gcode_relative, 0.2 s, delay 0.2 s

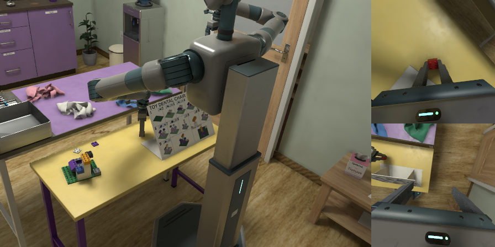R 444 -421 466, 0 0 -100, 0 -100 0, 128. L 502 51 20, -1 0 -100, 76 -65 -1, 30. Base. Camera -763 1055 1134, 57 -62 -54, -69 -72 9

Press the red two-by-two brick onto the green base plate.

T2 G91 G1 X0.4 Y0.1 Z9.7 A0.0 B0.0 C0.0 S0.0
